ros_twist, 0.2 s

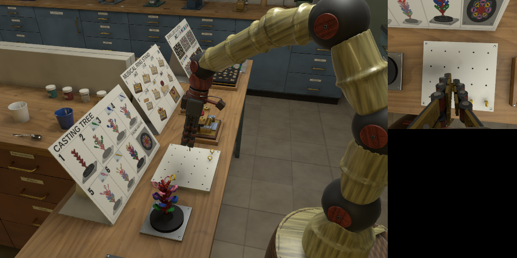R 501 -251 975, 17 8 -98, 9 -99 -7, 3. Base. Camera 281 589 1594, 19 -81 -55, -97 -23 0

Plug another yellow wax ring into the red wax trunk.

twist: {linear: {x: 0.073, y: 0.181, z: 0.126}, angular: {x: 0.59, y: 0.37, z: 0.71}}
gripper: {position: 0.000}
cmd_vel: {linear: {x: 0.000, y: 0.000}, angular: {z: 0.00}}
